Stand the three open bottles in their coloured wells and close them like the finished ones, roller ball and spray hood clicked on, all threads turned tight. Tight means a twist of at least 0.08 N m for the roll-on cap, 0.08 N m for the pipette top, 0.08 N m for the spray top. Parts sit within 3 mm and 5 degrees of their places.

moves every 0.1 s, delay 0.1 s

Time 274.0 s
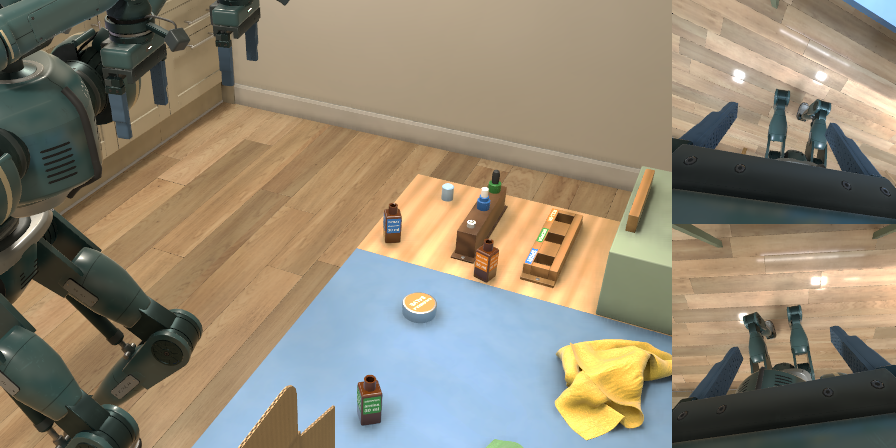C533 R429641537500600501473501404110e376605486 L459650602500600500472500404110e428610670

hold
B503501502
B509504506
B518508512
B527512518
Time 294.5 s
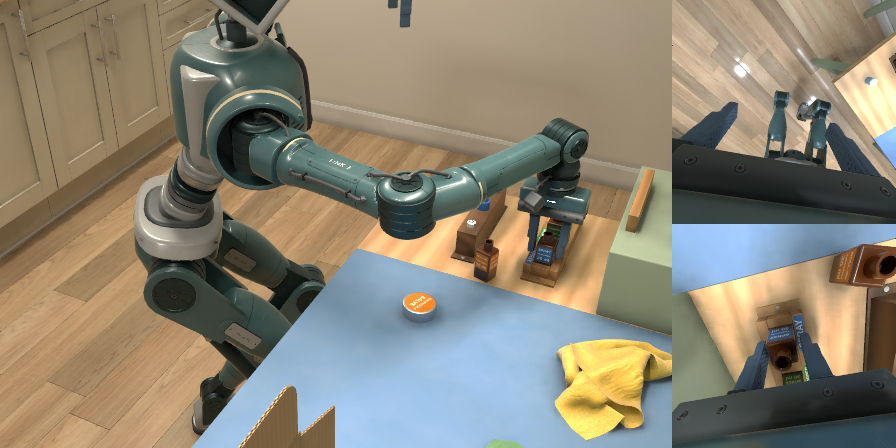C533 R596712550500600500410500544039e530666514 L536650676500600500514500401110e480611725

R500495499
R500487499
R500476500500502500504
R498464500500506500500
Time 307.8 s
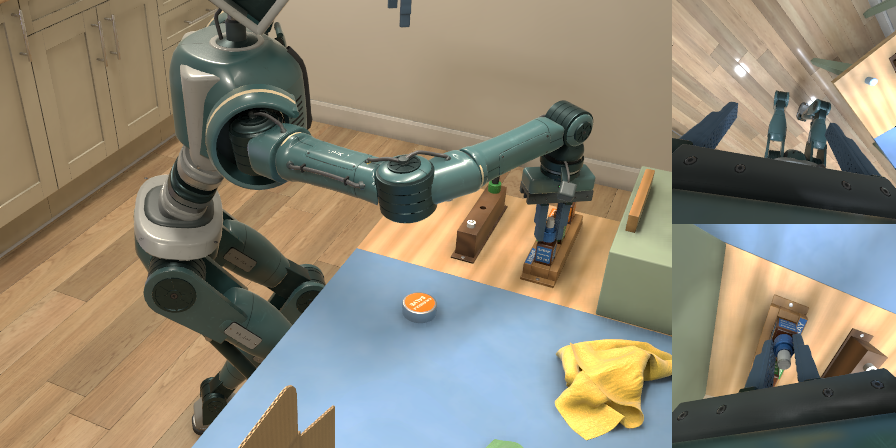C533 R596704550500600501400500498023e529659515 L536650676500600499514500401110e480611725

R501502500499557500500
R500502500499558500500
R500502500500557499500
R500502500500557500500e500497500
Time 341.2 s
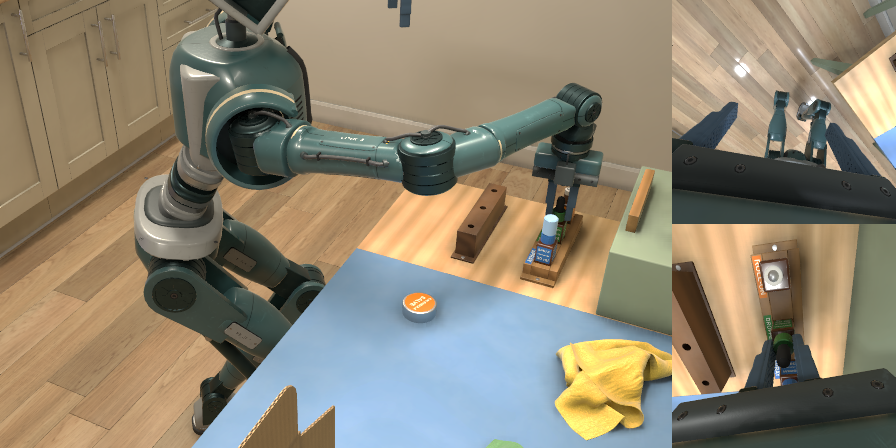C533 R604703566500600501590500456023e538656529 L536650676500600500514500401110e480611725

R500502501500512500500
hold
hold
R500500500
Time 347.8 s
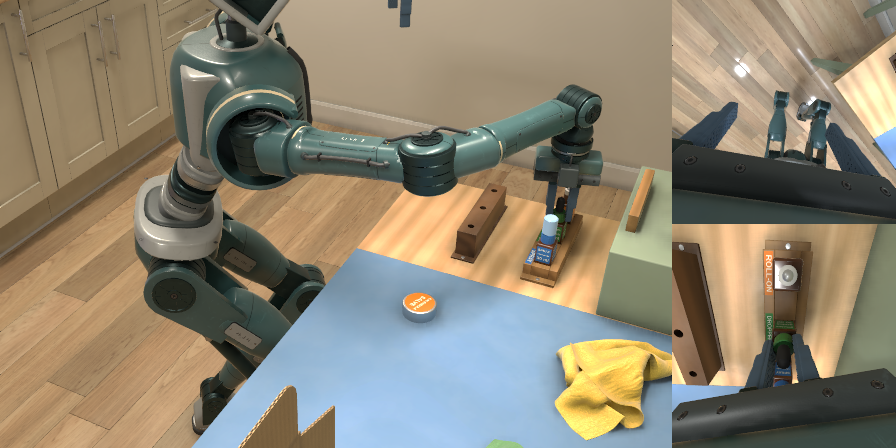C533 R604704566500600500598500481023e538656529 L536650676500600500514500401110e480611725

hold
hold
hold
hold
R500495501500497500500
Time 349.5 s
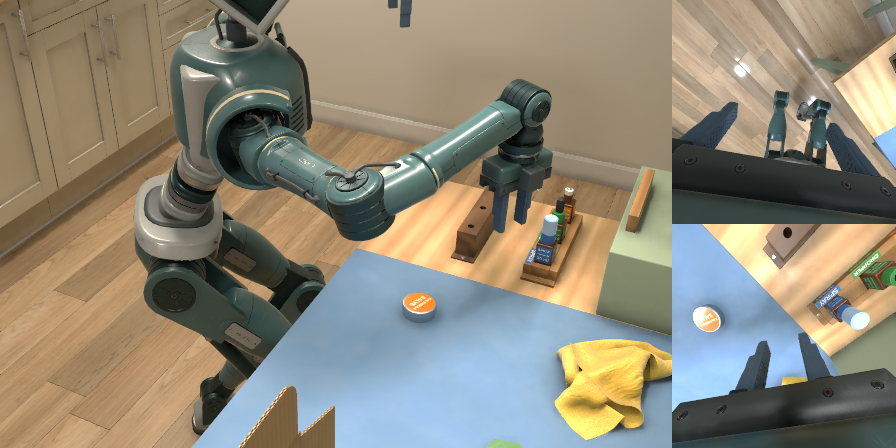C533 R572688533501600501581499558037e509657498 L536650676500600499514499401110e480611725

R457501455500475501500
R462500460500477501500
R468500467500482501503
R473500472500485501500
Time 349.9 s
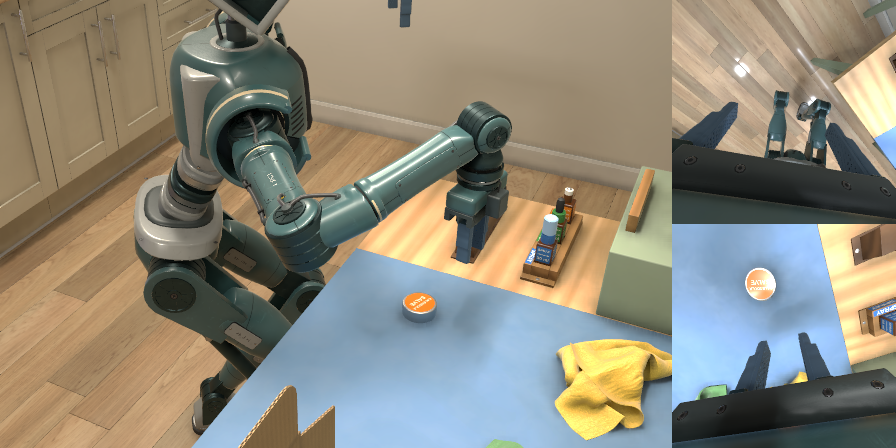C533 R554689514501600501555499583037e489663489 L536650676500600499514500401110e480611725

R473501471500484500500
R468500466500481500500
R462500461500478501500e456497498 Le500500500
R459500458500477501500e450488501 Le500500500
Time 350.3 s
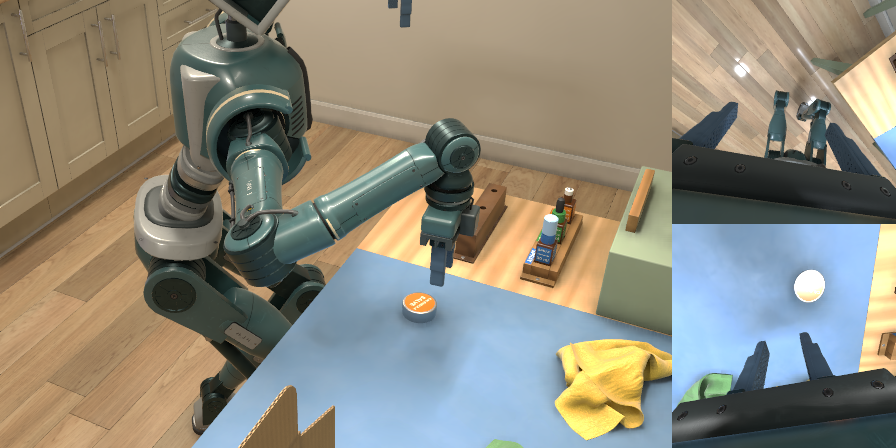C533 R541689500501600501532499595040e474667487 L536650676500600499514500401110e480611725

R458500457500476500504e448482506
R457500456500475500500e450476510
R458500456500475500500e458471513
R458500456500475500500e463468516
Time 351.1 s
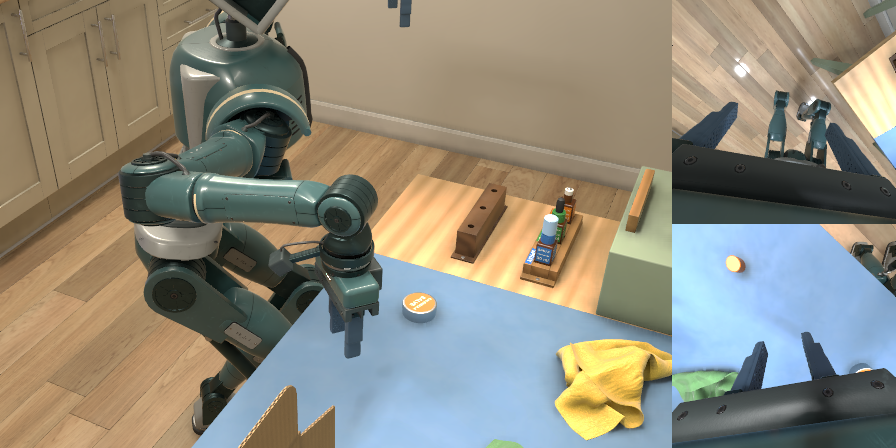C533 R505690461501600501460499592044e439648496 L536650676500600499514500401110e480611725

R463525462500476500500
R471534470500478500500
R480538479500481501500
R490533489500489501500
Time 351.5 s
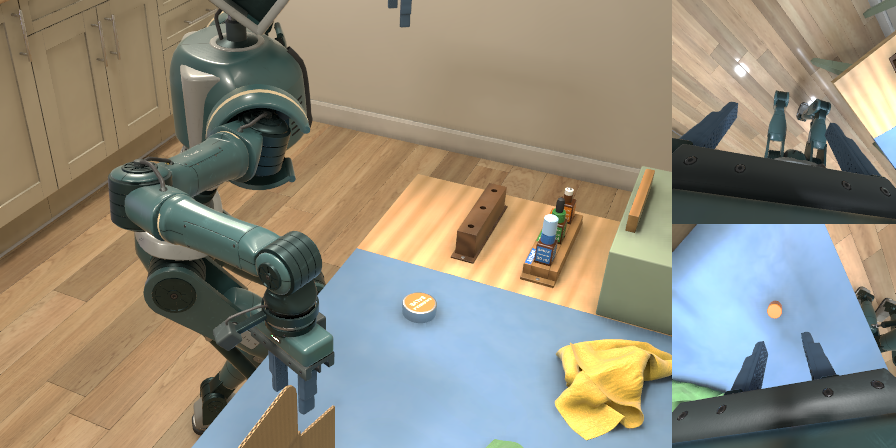C533 R488703443501600501428500570044e434654497 L536650676500600499514499401110e480611725

R497523497e499510499
R499511500
R500503500
hold
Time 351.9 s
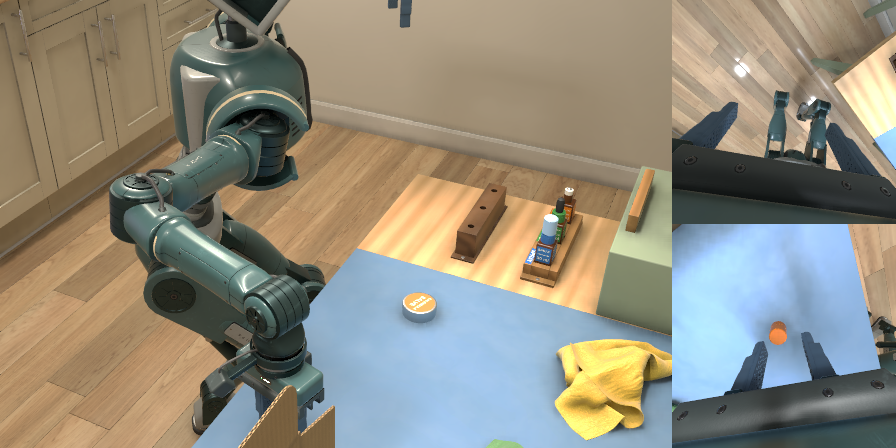C533 R486711442500600501424499565044e434656496 L536650676500600499514500401110e480611725

hold
R502505497
R503512495500500500495
R503519496
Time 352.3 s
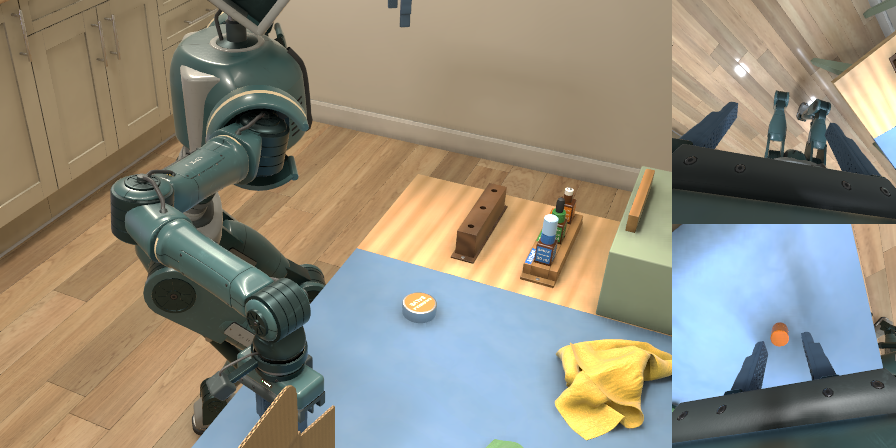C533 R486713441500600501424500565044e435657496 L536650676500600499514500401110e480611725

R502521498500500500490
R501517499
R500511500500500500466
R499506500
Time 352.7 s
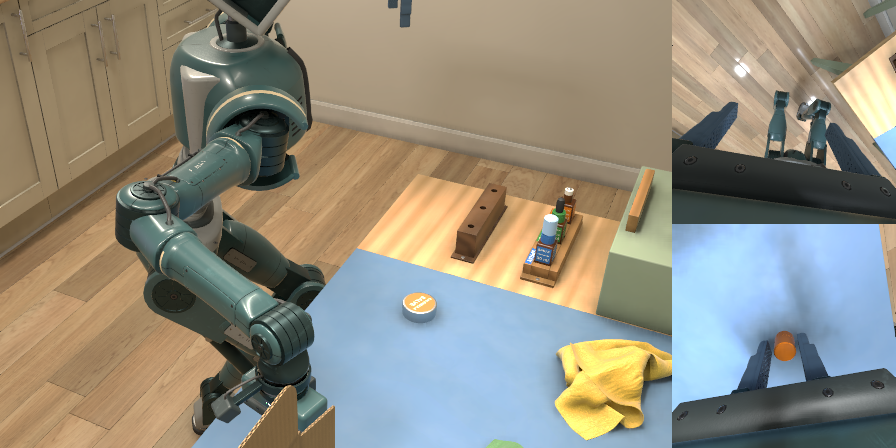C533 R487720440500600501424499565029e436659495 L536650676500600500514500401110e480611725

R500502500
hold
R500500500
R500491500500499500500
R501480501500497500500e499496501
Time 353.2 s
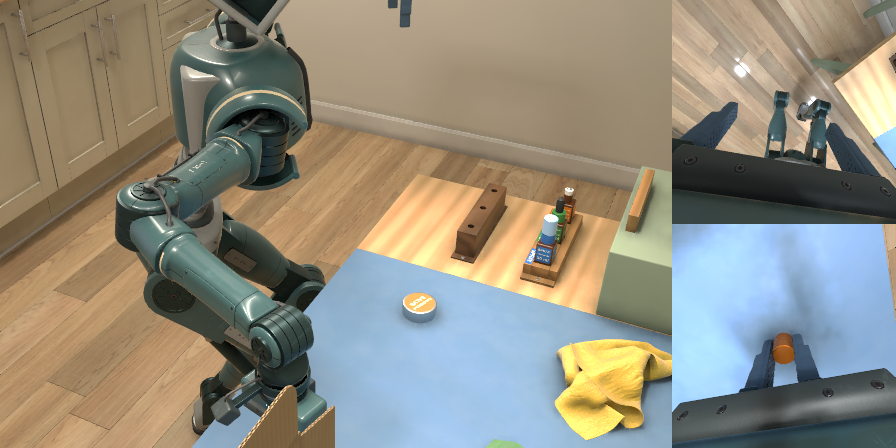C533 R487721440500600501424499565023e436659495 L536650676500600499514500401110e480611725

R506468509500491500500e497495502
R514463519500484500500
R525470534500479500500
R534482545500478500500
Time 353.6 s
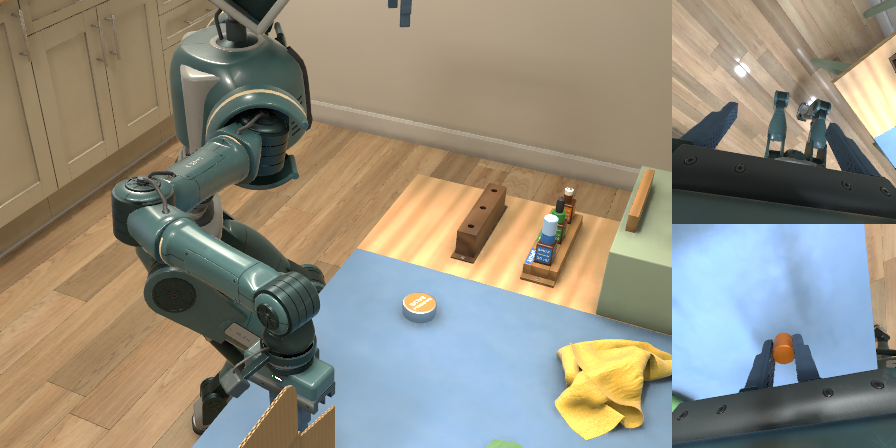C533 R490708444500600500416500554023e435656496 L536650676500600500514500401110e480611725

R537490550501477500500
R538493552501477500500e507503496
R538495552501477499500
R540497553501477499500
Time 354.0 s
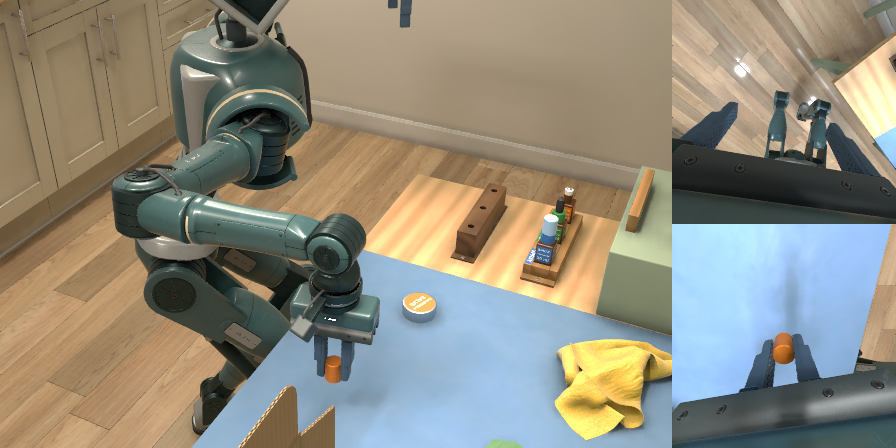C533 R505702465500600500402500522023e436655496 L536650676500600500514500401110e480611725

R539497552501477500500
R539497552501477500500
R539496552500478500500
R540495552500477500500e547510488
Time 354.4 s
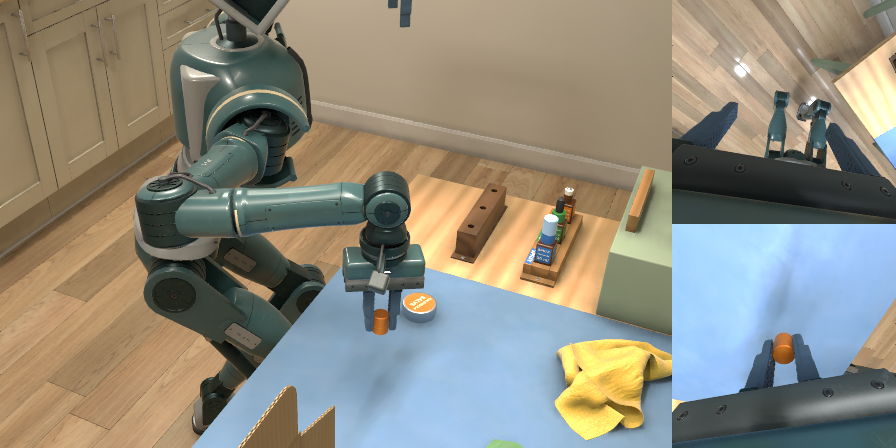C533 R522701489500600501401500487023e447655491 L536650676500600500514500401110e480611725

R540495551501477500500e552514490
R539495550501477499500e555516494
R540494551500477499500
R540493551500477500500
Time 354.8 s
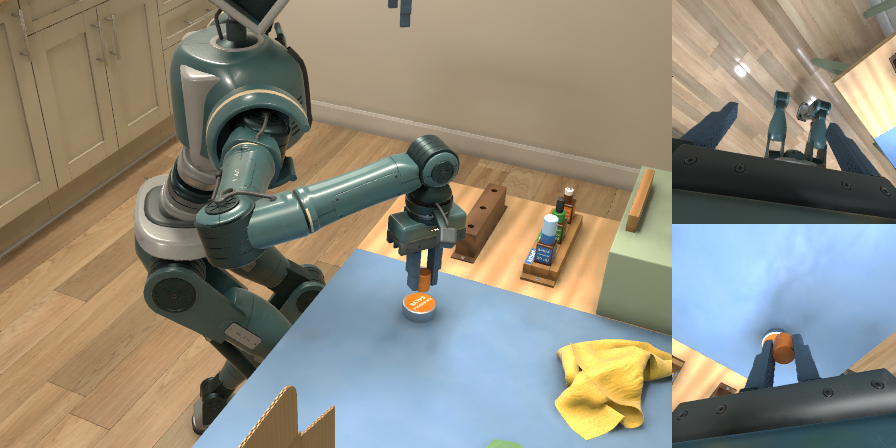C533 R539698512500600501412500453023e470661487 L536650676500600500514500401110e480611725

R540494550500478500500
R540493550501478499500
R540492551501477499500
R540492550500477500500e558498530
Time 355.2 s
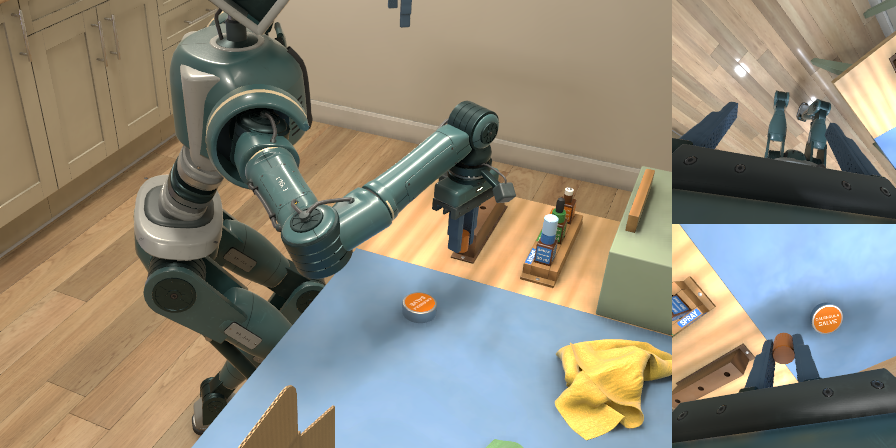C533 R557695535500600501433501426023e500667493 L536650676500600500514500401110e480611725

R542493550500477500500e551484533 Le500500500
R543492549500477499500e543474535
R544492548501477499500e539472539
R545492545501477500500e536473544
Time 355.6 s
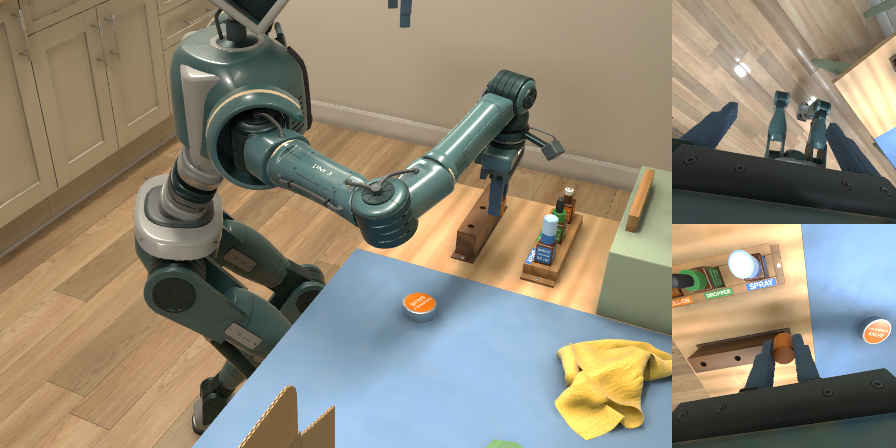C533 R575692557500600500463500407023e523662508 L536650676500600500514500401110e480611725

R548492541500477499500e535481550
R551493537500478499500e532488555
R550496530501480500500e527490557
R547499522501483499500
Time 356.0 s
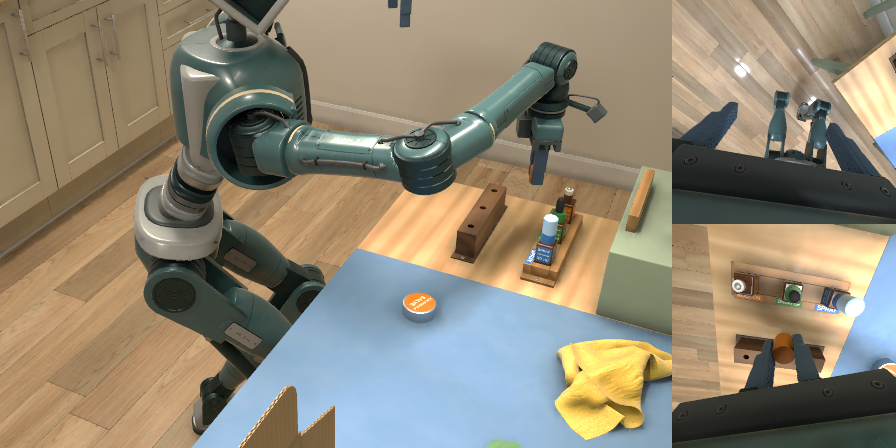C533 R595688575499600500497500400023e539653530 L536650676500600500514500401110e480610725

R536504514500489498500
R524510508
R513510503
R505505500500500500500
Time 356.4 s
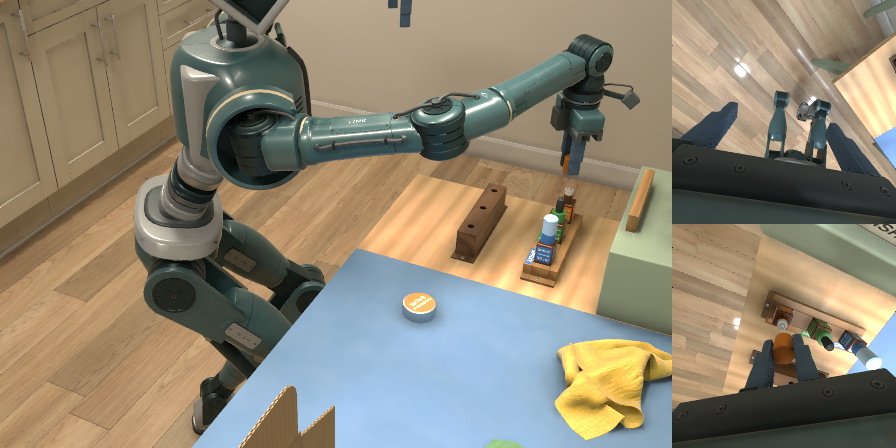C533 R611689583500600500514500401023e545652550 L536650676500600500514500401110e480611725

hold
hold
R499510500
R498520500
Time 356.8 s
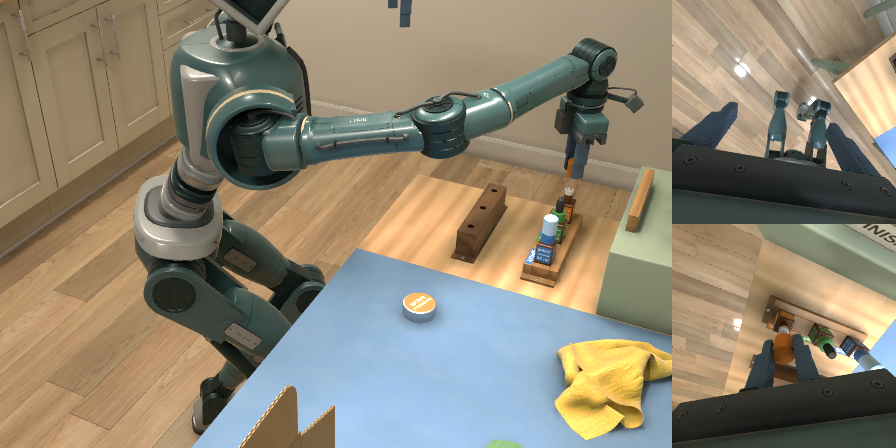C533 R612690583500600500514500401023e545652552 L536650676500600500514500401110e480611725

R498523499
R500521500
R500517500
R500513500500501500500
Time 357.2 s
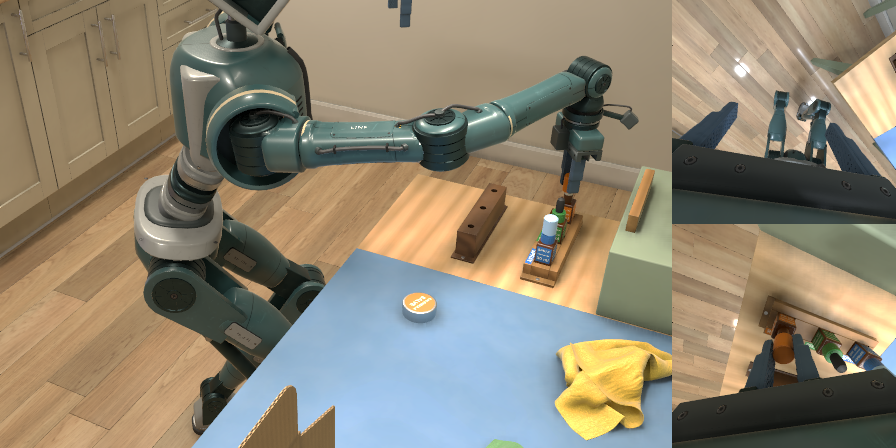C533 R612699583500600500514500401023e545657548 L536650676500600500514500401110e480611725

R500507500500506500500
R500502500500514500500
R500501500500531500500
R500501500500547500500
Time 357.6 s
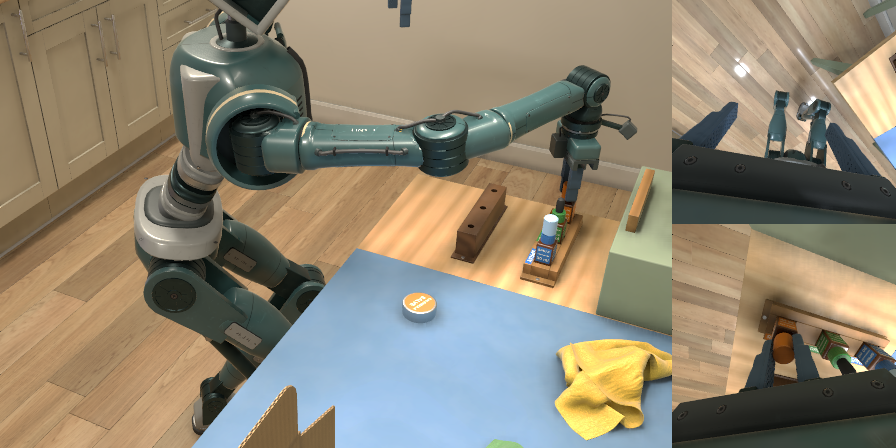C533 R612703583500600501504501400023e546658548 L536650676500600499514500401110e480611725

R500501501500555500500
R500501501500556500500
R500501500500557500500
R500501500500556500500
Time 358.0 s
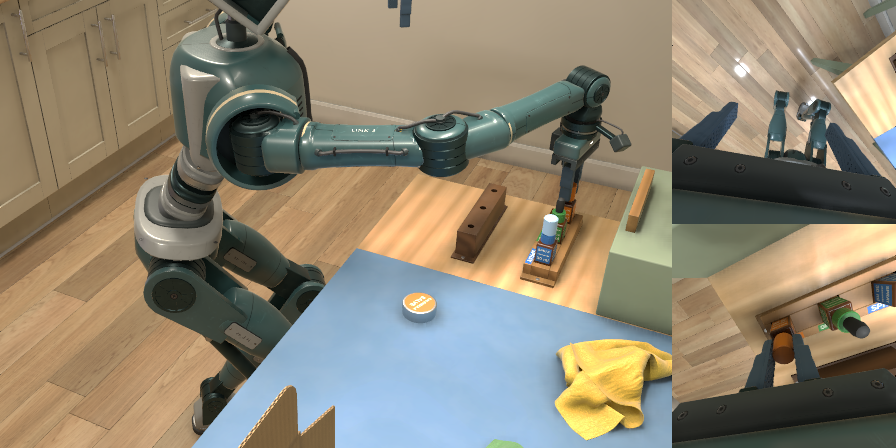C533 R612703583500600501433501426023e546658548 L536650676500600500514500401110e480611725

R500501500500556500500
R500501500500557500500
R500501500500556500500
R500501500500556500500
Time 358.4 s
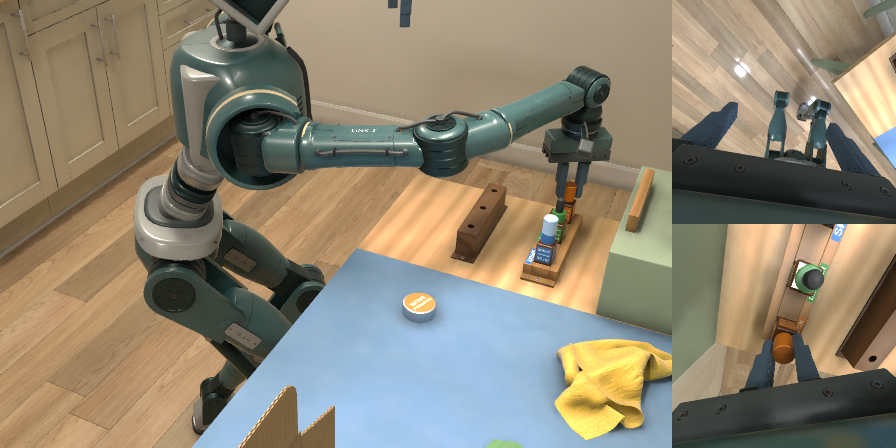C533 R612703583500600501400500502023e546659548 L536650676500600500514500401110e480611725

R500501500500556500500
R500501500500556500500
R500500500500557500500
R500500500500556500500
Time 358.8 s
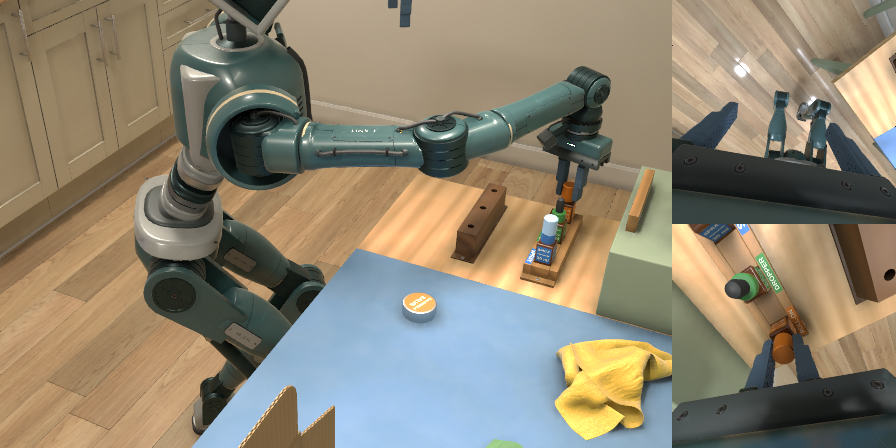C533 R612703583501600501436500577023e546659548 L536650676500600500514500401110e480611725

R500500500500556500500
R500500500500556500500
R500500500500557500500
R500500500500556500500
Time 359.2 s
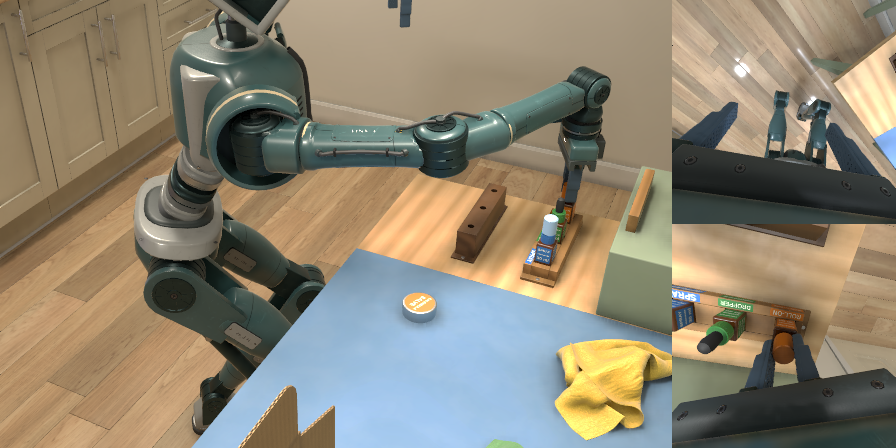C533 R612703583500600501515499599023e546659548 L536650676500600500514500401110e480611725

R500500500500557500500
R500500500500557500500
R499500500500556500500
R499500500500556500500
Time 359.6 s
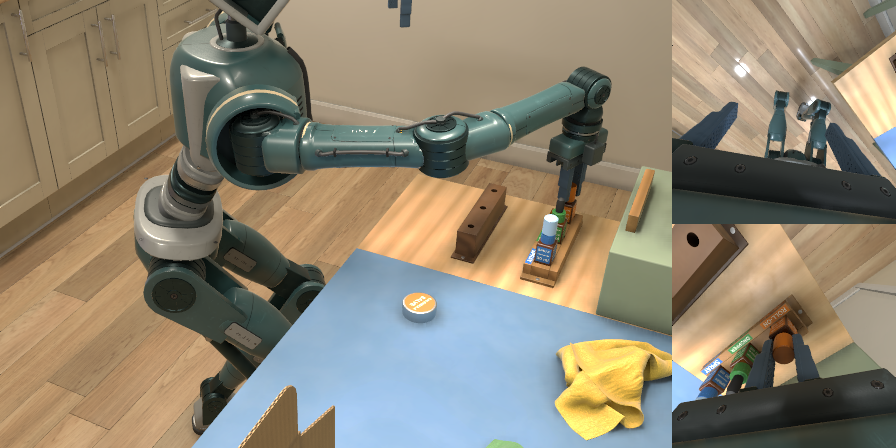C533 R612703583500600501590499544023e546659548 L536650676500600500514500401110e480611725

R499500500500557500500e499495499
R499500500500556500500
R499500500500556500500
R499500500500552500500
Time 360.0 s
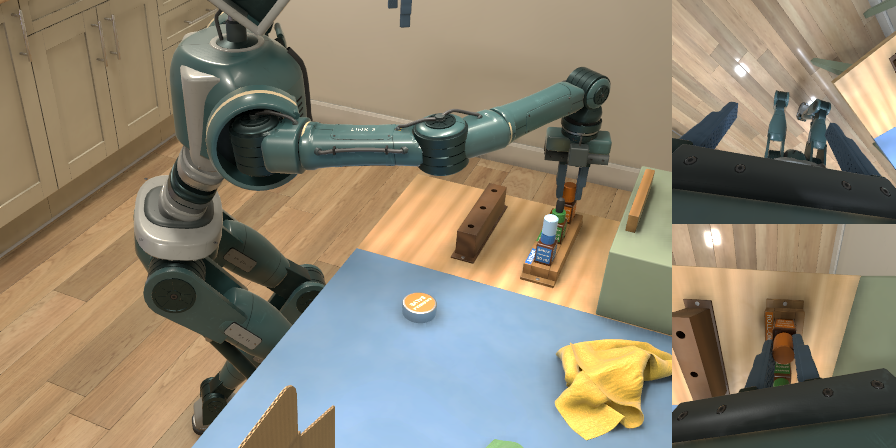C533 R612703583501600501596499472023e545658547 L536650676500600499514500401110e480611725

R499500500500533500500
R500500500500512501500
hold
hold
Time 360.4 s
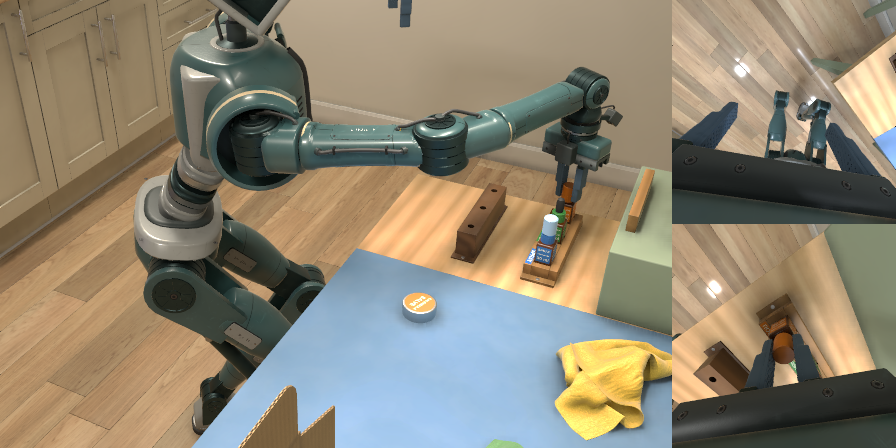C533 R612703583501600501570500429023e545658547 L536650676500600500514500401110e480611725

R499500500500499500510
R499500500500499500508
R500500500500500500500
hold
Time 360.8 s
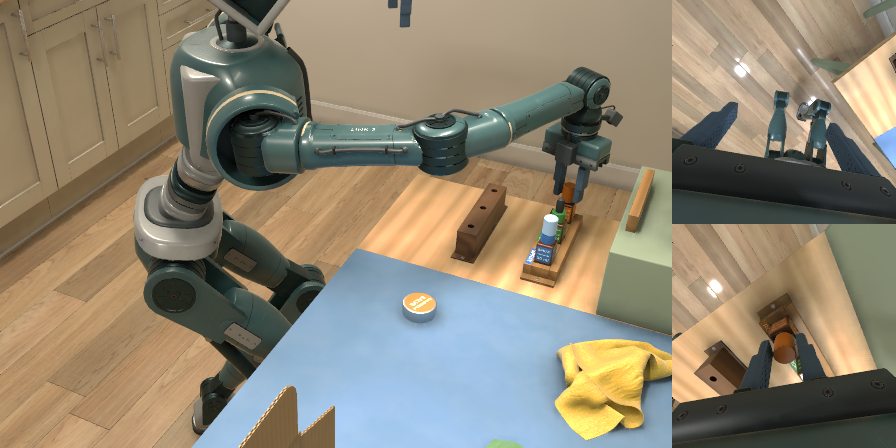C533 R611703583500600501571500429031e545658547 L536650676500600500514500401110e480611725

R500500500500497500500
R500500500500478500500
R501500500500458500500
R501500500500449500500
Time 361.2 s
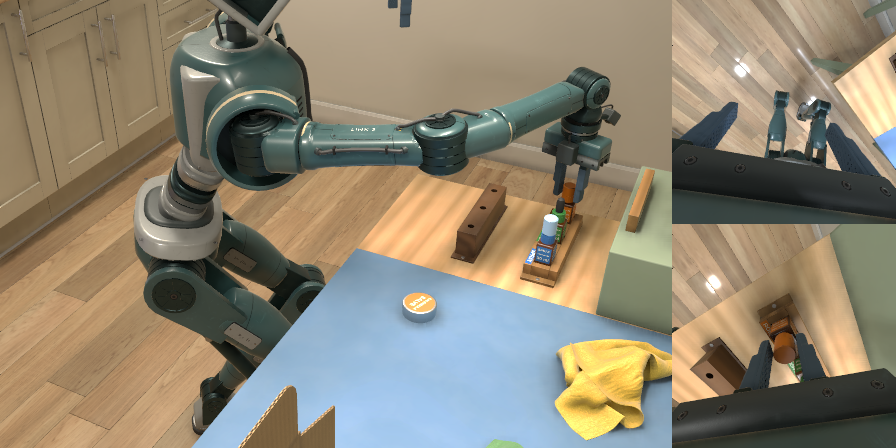C533 R612703583500600501579500439031e545658547 L536650676500600500514500401110e480611725

R500500501500448500500
R500500501500447500500
R500500500500448501500
R500500500500447501500
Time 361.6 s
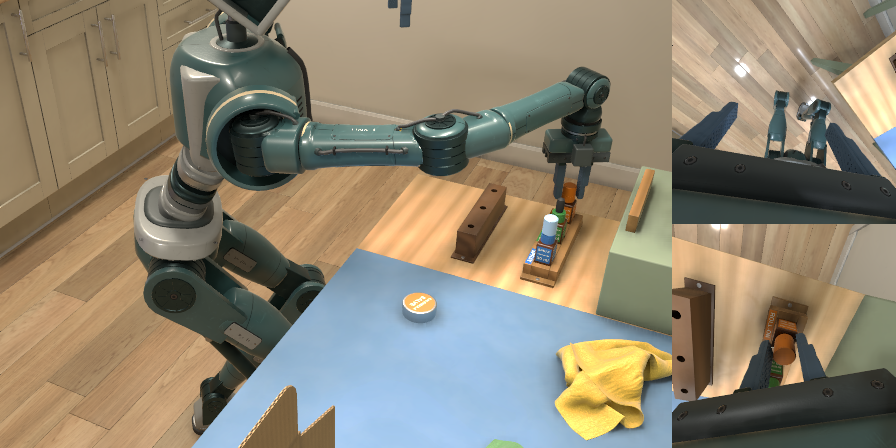C533 R612703583501600501599499513031e545658548 L536650676500600500514500401110e480611725

R500500500500447500500
R500500500500447500500
R500500500500447500500
R500500500501448500500
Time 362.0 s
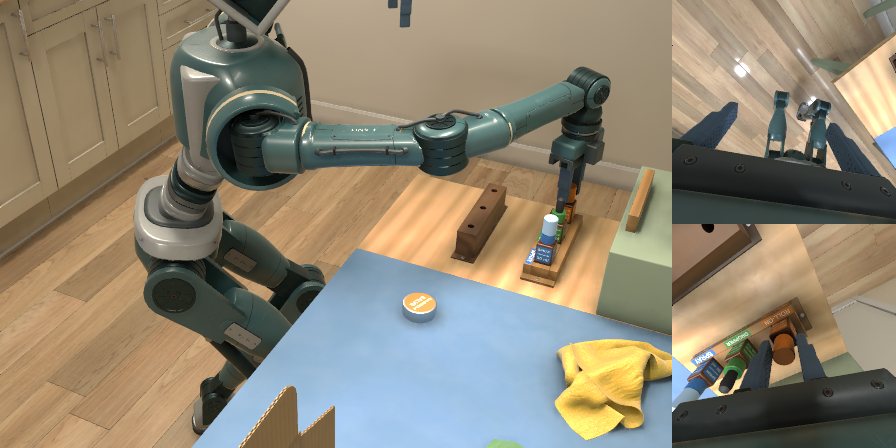C533 R612703583500600500560500580031e546658548 L536650676500600500514500401110e480611725

R500500499501447500500
R500500500500447500500
R500500500500447500500
R500500500500448500500
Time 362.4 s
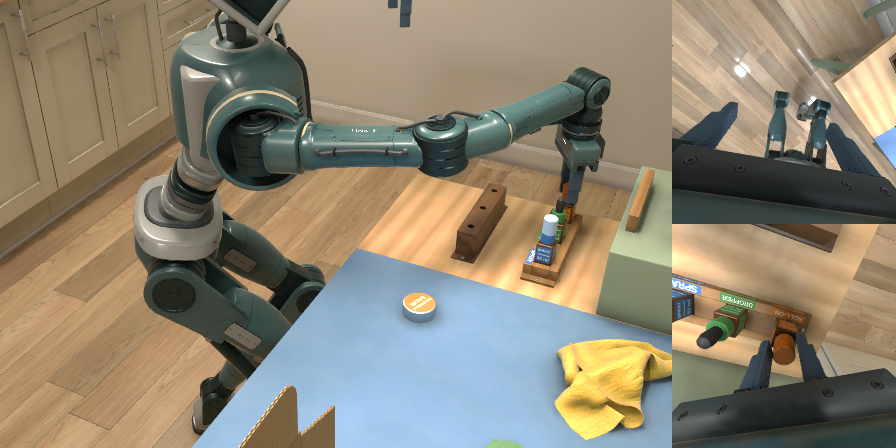C533 R612703583500600501485499599031e545658548 L536650676500600500514500401110e480611725

R500500500500448500500
R500500500500447500500
R500500500500447500500
R500500500500448500500
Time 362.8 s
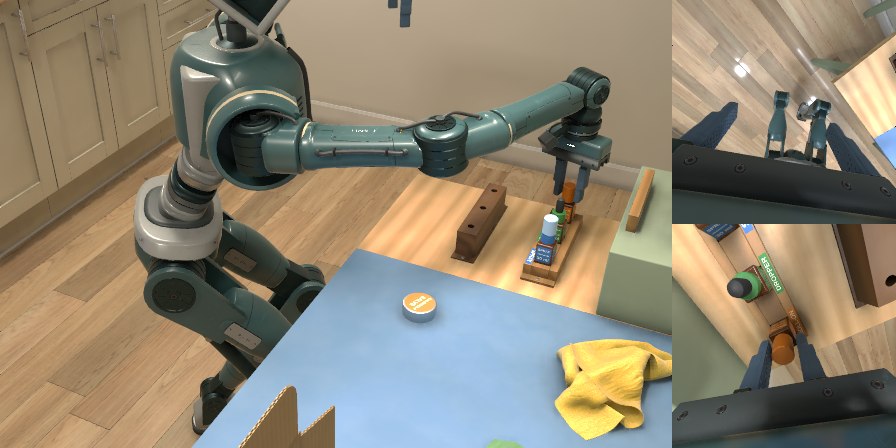C533 R612703583500600501419500558031e545659548 L536650676500600500514500401110e480611725

R500500500500448500500
R500500500500447501500
R500500500500451501469
R500500501500469500500
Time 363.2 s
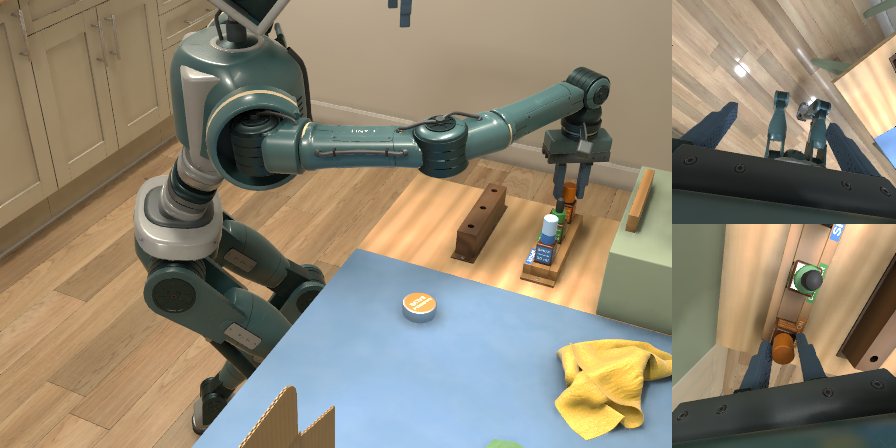C533 R612703583500600501402500483031e546659548 L536650676500600500514500401110e480611725

hold
hold
R500500499500504500500
R500500499500523500500
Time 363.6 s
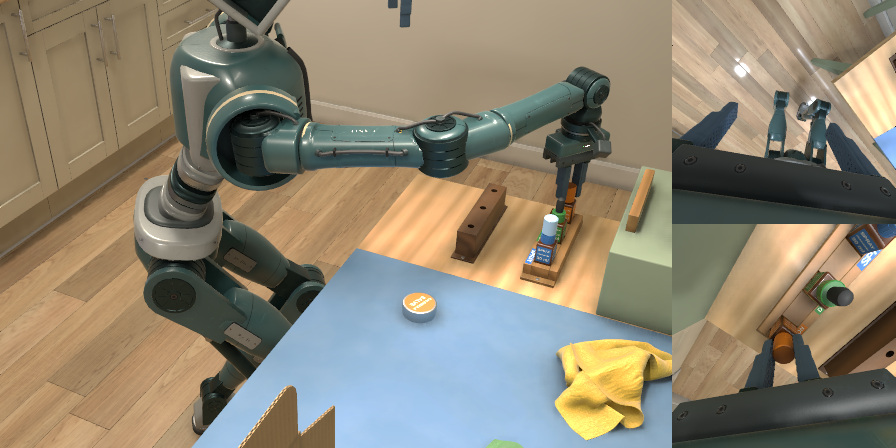C533 R612703583500600501410501457023e545659548 L536650676500600500514500401110e480611725

R500500500500543500500
R500500500500551500500
R500500500500553500500
R500500500500554500500
